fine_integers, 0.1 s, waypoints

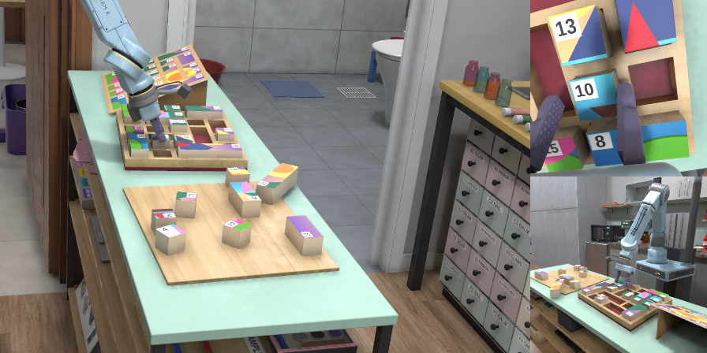R 562 209 60, 42 7 -91, 17 -99 0, 51. Base. Camera 678 -1659 763, 6 92 -39, 99 -3 10
56232,20865,5980,-30177,-2605,-6720,5144,0,0,0

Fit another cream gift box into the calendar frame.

56232,20865,7980,-30146,-2747,-6719,5145,-19,38,2
